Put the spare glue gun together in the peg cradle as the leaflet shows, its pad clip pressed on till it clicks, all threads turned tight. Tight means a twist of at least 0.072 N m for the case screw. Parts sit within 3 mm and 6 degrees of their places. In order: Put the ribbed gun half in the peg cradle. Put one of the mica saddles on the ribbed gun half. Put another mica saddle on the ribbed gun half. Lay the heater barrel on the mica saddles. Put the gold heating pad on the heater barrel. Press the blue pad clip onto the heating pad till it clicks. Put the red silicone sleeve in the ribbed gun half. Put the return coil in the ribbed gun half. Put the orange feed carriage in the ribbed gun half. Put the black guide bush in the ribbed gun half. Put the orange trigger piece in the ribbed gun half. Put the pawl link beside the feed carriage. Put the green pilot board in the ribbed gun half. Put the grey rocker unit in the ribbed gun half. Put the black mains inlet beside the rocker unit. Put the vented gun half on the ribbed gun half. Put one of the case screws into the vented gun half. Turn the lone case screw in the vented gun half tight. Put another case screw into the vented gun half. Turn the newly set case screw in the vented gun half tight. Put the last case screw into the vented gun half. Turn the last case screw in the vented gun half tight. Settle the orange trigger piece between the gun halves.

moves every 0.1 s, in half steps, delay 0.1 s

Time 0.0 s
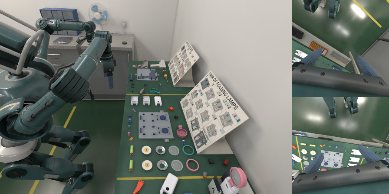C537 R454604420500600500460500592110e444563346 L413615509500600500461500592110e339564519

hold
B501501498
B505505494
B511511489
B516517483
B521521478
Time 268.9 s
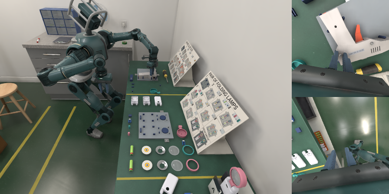C537 R438645453501600501400501506029e366611439 L519662544499600500546500589015e484595609

L498500499498392499500
L500500500498390499500e495486496
L502500501500390500500
L500500500500392500500e494486492
L500500500500394500500
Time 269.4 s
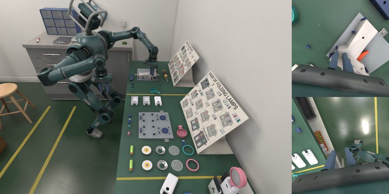C537 R438645453501600501400501506029e366611439 L519662544500600500448500586015e483592608

L500500500500392500500e492484491
L500500500500390500500
L500500500498390499500
L500500500498398499500e494484492
L500500500500436500500
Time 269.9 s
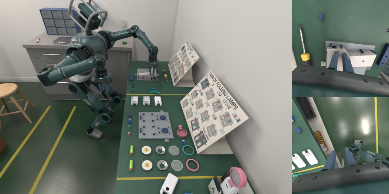C537 R438645453501600501400501506029e366611439 L519662544500600500400500501015e481588606

hold
hold
L502500501500500500485
hold
hold
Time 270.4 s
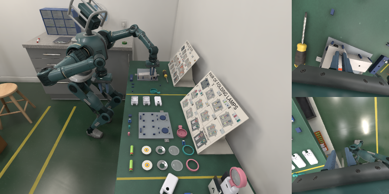C537 R438645453501600501400501506029e366611439 L519662544500600500402500482009e481587605

hold
L500500500500508500500
L500500500500546500500
L500500500500588500500e506512508
L500500500500606500500
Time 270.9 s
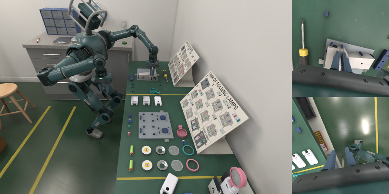C537 R438645453501600501400501506029e366611439 L519662544500600500400500506008e481587606

L500500500500610500500e506514508
L500500500500612500500
L500500500500612500500e506512505
L500500500500610500500
L500500500500610500500
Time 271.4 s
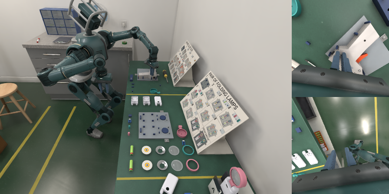C537 R438645453501600501400501506029e366611439 L519662544500600500455500589008e483591608

L500500500502610501500e503512503
L500500500500610500500
L498500499500610500500
L500500500500610500500e503510503
L500500500500610500500
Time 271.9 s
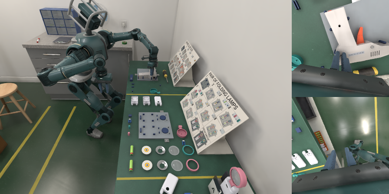C537 R438645453501600501400501506029e366611439 L519662544500600500554501584008e484595610

L500500500501612498500
L500500500500612500500e503508503
L500500500500610500500
L500500500500610500500
L500500500500612500500e502508501
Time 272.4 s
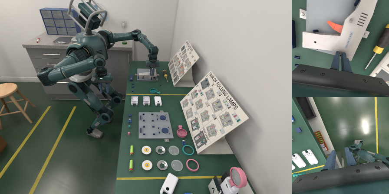C537 R438645453501600501400501506029e366611439 L519662544500600500600500496008e485598610

L500500500500610500500
L500500500500610500500
L500500500500612500500e502508501
L500500500500612500500
L500500500500610500500
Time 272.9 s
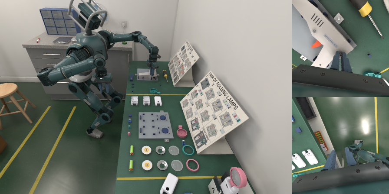C537 R438645453501600501400501506029e366611439 L519662544499600500547500412008e486600611

L500500500500610500500e500506503
L500500500500612500500
L500500500500610500500e500502500
L500500500500612500500
L500500500500604500500
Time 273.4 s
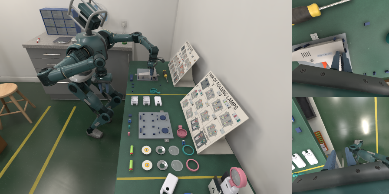C537 R438645453501600501400501506029e366611439 L519662544499600500448500415008e486602611

L500500500500564500500
L500500500500522500500
hold
hold
L500500500500500500510
L500500500500500500507
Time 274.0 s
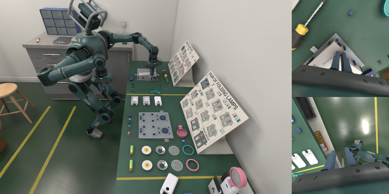C537 R438645453501600501400501506029e366611439 L519662544500600500419500441008e486604611

hold
hold
L500500500500492500500
L500500500500454500500e498490499
L500500500500412500500
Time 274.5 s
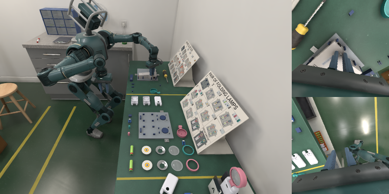C537 R438645453501600501400501506029e366611439 L519662544500600500420500440015e486604611

L500500500500394500500
L500500500500390500500e498492499
L500500500500390500500
L500500500500388500500
L500500500500390500500e497490500
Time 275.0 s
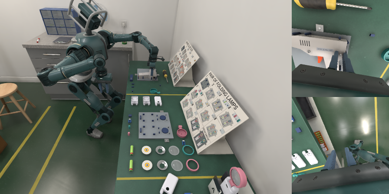C537 R438645453501600501400501506029e366611439 L519662544500600500501500400015e486601611

L500500500500390500500
L498500499500388500500
L500500500500388500500e497490500
L500500500500388500500
L500500500500388500500e497488497
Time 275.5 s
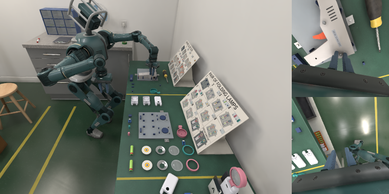C537 R438645453501600501400501506029e366611439 L519662544500600500587500450015e485599611

L500500500500390500500
L500500500500390500500
L500500500500390500500e497490497
L502500501500388500500
L500500500500388500500e494482495
